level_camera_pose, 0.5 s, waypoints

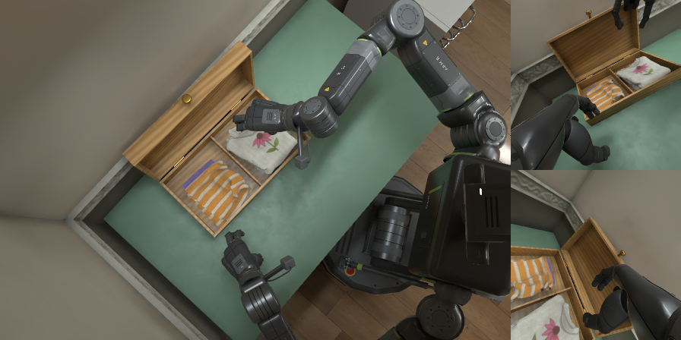R 0 1090 280, -19 97 12, -97 -20 11, 50, tips 15 14 124, 24 79 125, 6 79 125, -10 40 66, -22 39 59. L -15 1179 -23, 17 97 17, 70 0 -71, 59, tips 15 -10 124, 24 -84 125, 6 -84 125, -10 -40 66, -22 -39 59. Base. Camera 2115, 0 99 15, 100 0 0
R500773320481597512403480511050t500500500i500500500m500500500r500500500l500500500 L496795244517597517570500429059t500500500i500500500m500500500r500500500l500500500 B500500500

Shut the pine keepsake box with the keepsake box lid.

R492760319475593527404480480050t500501500r500501500 L500794240517597517570500429059
